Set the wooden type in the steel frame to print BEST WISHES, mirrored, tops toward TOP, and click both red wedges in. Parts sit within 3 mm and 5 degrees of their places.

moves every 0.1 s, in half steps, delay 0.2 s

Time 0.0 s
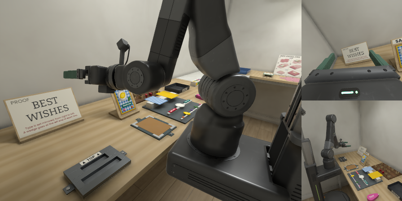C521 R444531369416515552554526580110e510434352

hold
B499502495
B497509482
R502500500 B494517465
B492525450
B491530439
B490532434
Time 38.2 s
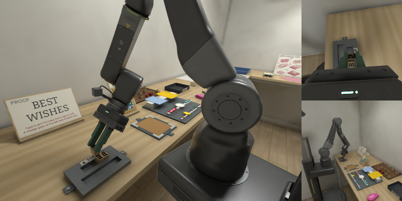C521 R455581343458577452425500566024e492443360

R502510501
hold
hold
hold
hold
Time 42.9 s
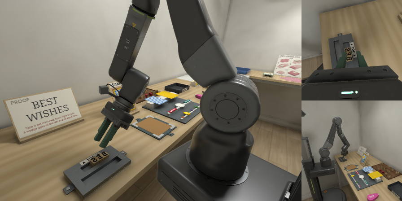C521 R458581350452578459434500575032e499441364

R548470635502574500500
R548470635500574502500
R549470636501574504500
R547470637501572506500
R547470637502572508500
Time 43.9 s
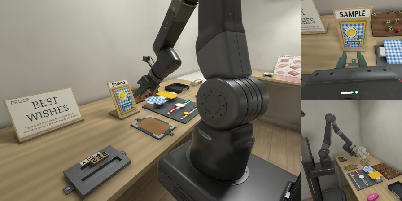C521 R484563426446574540561502579032e530432369

R524484646525532482500
R517486652527530477500
R504492649526528478500
R495498643523526482500
R483506636519524492500
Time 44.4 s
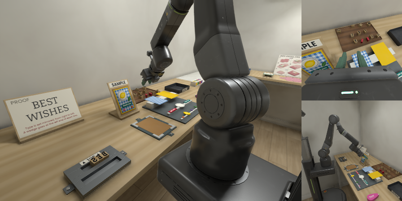C521 R492559465472567569584483551032e527438380

R469514631515522501500
R460522627511524510500
R459528623508528519500
R458536619504528524500
R455544615500528525500
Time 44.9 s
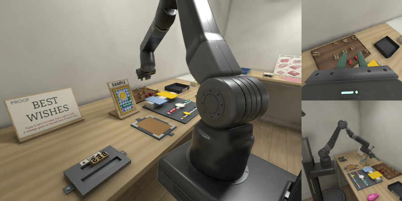C521 R487562502493557582593473527032e517453401

R455554605497524523500
R457562588495520522500
R467562561494514518500
R478556536493510512500
R487542515494506508500
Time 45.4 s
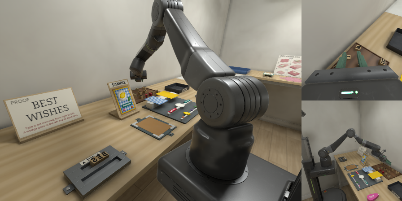C521 R477574531502558581600494503032e511478421

R493528504
R497514497
R497504497
hold
hold
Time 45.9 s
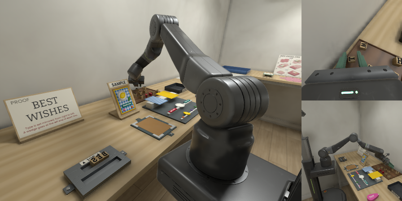C521 R474585536502562579600500497032e510489426

hold
hold
hold
R499498496
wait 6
R499504496500498500500
R500512498500496500500
R500518498
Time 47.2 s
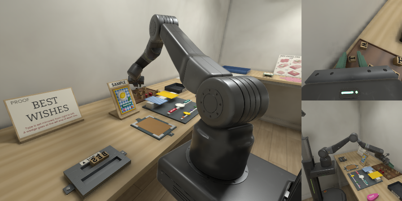C521 R474585536502562579600500498032e509489426

R500518498
R499512496
R500506498
R500502498
hold
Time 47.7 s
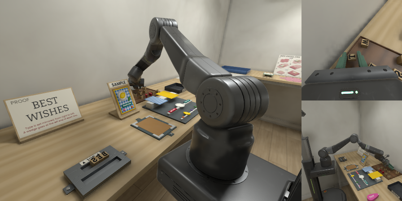C521 R474589536501562579600500499032e509492427

hold
R500496498500500500486
hold
hold
hold
hold
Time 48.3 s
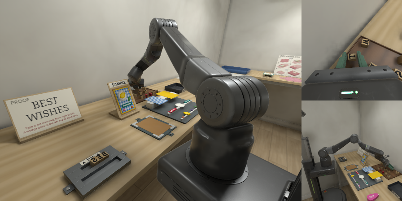C521 R473590536501562579600500499032e509492427

hold
R501496498500500500493
R501480498500500500504
R503460493500502500500
R510446473494518501500
R517448449490536502500
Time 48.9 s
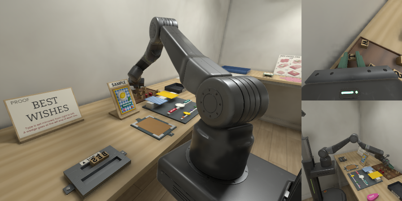C521 R474587536501562579600500499024e510491427

R503456434489556505500
R484474422491570506500
R466500401496580501500
R464520383499582494500
R471522375504576491500
